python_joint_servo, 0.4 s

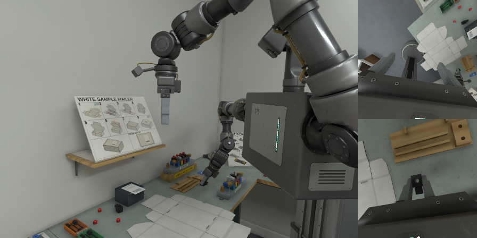R joints 44 93 -129 126 29 -49 -72, 202 -565 73, 38 -32 -87, -64 -77 0, 24. L joints 155 -6 -135 96 -27 59 -160, 457 9 531, 0 0 -100, 0 -100 0, 110. Torso joints 847. Camera 467 640 605, -8 -99 -12, -100 8 3
right.servo_j([0.766, 1.625, -2.253, 2.205, 0.505, -0.856, -1.261])
right.gripper.move(0.024)
left.servo_j([2.698, -0.108, -2.354, 1.674, -0.471, 1.026, -2.787])
left.gripper.move(0.110)
torso.move(0.847)

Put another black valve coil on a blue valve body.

right.servo_j([0.545, 1.559, -2.406, 2.134, 0.961, -0.723, -1.421])
right.gripper.move(0.018)
left.servo_j([2.691, -0.108, -2.355, 1.682, -0.470, 1.013, -2.784])
torso.move(0.851)
